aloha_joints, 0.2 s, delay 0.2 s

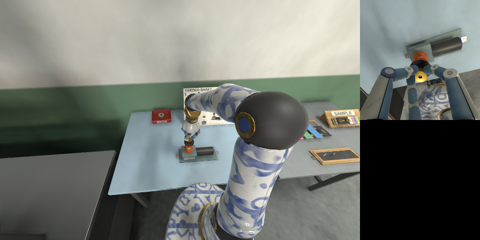R joints 1 12 18 115 -4 52 151, 436 102 183, 1 1 -100, -67 -74 -2, 16, tips 0 -12 142, 11 11 144, -12 -16 135. Torso joints 537. Base. Camera 24 151 744, 70 1 -71, 1 -100 0
[0.011, 0.209, 0.308, 2.015, -0.074, 0.911, 2.638, 0.11, 0.000, -0.012, 0.142, 0.011, 0.011, 0.144, -0.012, -0.016, 0.135, 0.537, 0.000, 0.000, 0.000]

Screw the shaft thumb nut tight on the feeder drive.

[0.089, 0.208, 0.403, 2.025, -0.092, 0.922, 2.523, 0.22, 0.000, -0.021, 0.144, 0.021, 0.009, 0.145, -0.028, 0.002, 0.146, 0.537, -0.001, 0.000, 0.001]
